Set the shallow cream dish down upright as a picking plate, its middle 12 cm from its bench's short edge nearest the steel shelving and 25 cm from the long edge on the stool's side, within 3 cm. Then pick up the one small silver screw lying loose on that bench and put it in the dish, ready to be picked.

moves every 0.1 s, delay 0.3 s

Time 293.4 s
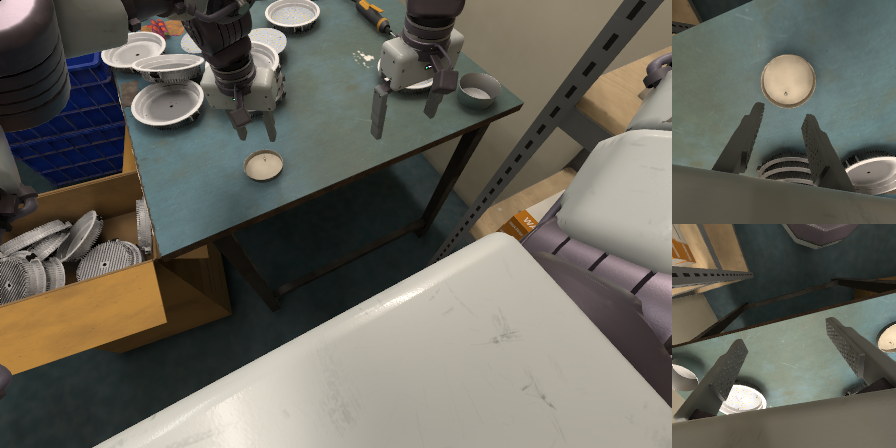C561 R530594355500600500412500453104e578496326 L461606360502600510400501506057e437520296

hold
L500498498
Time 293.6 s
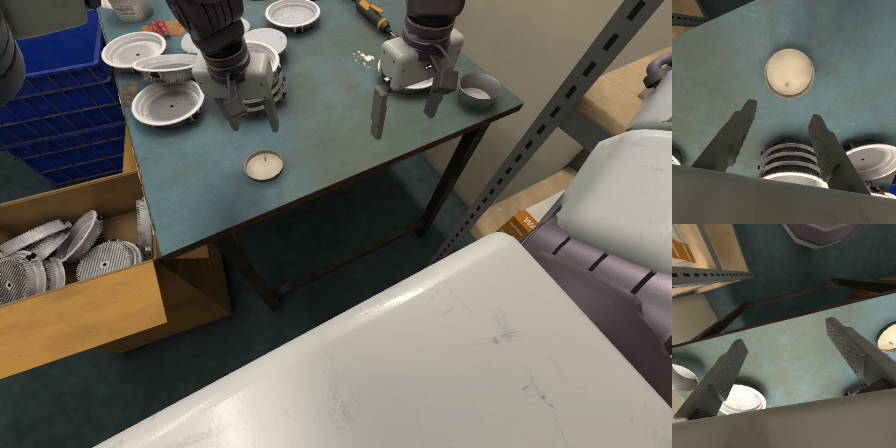C561 R530594355500600500412500453104e578496326 L461601360503599514400502506075e435518295

hold
hold
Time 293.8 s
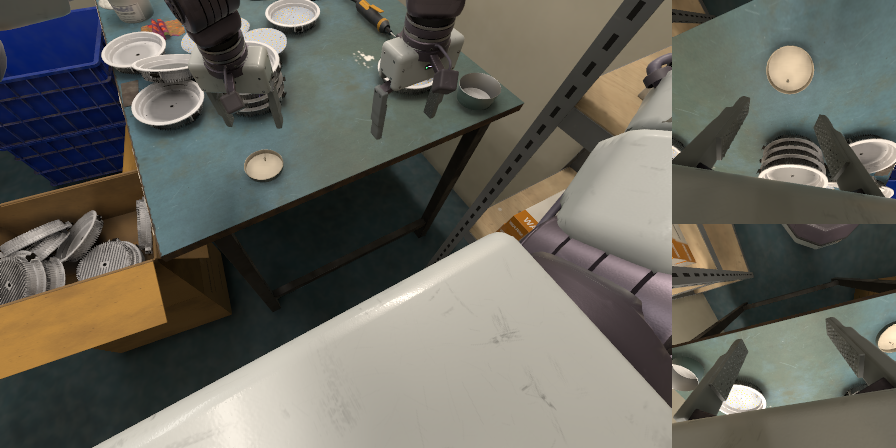C561 R530594355500600500412500453104e578496326 L461599360503599515400502506093e435517294

hold
hold
